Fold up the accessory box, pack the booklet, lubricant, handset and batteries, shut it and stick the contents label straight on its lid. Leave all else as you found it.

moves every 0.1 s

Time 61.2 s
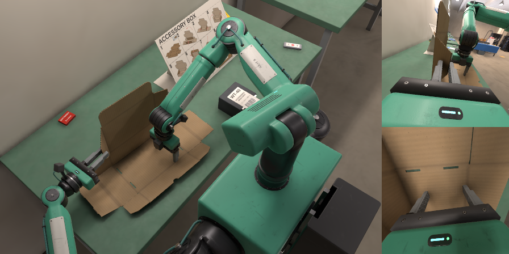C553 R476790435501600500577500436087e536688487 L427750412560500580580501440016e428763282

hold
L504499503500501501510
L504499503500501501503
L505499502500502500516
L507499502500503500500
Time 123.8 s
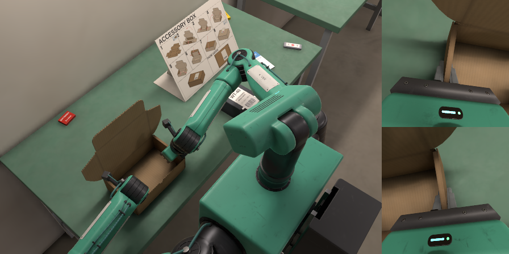C553 R477788433464588530565500576009e549725491 L437788385464588530565501576009e413739288

R501508502503501502519 L500500501503500504521
R500503502503500503500 L500499501
R500496501 L501496500
R502478500 L503478498500500502500
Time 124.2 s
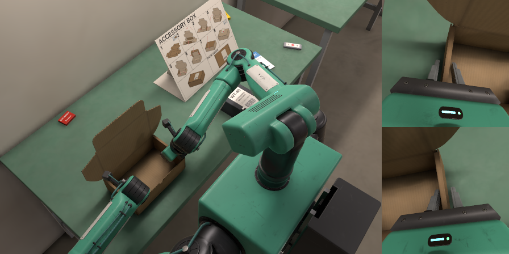C553 R477786433463588531565500576028e548725491 L437786385462587531565501576030e413739288

R505459498 L504457496
R508450498 L504447493500501501500e492475503
R512452500499503499540 L503448489498505499507
R524467509488512490540 L499457480489520496500
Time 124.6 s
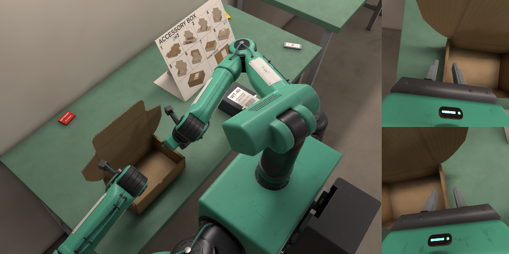C553 R481766432465589531567501574051e548715493 L438764382465588531571503571037e410730288

R538480517477521481540 L495464469481536494508
R546488524473527479540 L493467462478543492500
R548490528475530481529 L493467460478544491507
R545492537483532489500 L492467459478545491500
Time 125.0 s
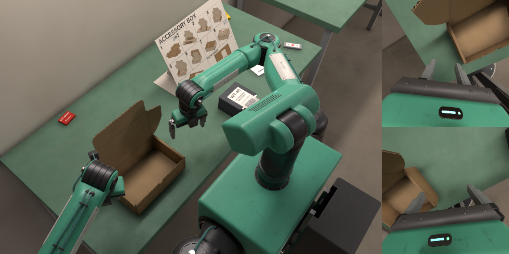C553 R497761441496600505589501546110e569713499 L435752368488598518597508522050e410714273

R542494546493535496500 L492469460478542491500
R538496550499536499500e566492501 L496481475486526494500
R534497552500535500500e560491496 L499493491
R530497554500535500500e555493493
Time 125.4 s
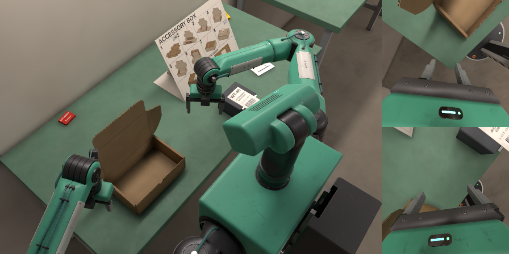C553 R515759465500600500599500488110e598710500 L433743357500600501598500481050e411710270

R529497556500536500500 L500500499
R528499556500535500500
R528501555500535500500
R527502555500535499500
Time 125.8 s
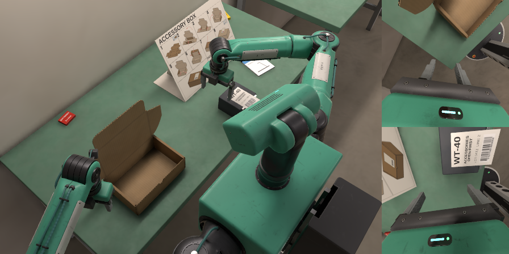C553 R527759489500600499579500439110e618708495 L433743357500600500598500482050e411709270

R527502556501535500500
R527503554501535500500
R529505553500535500500
R530506552500535500500
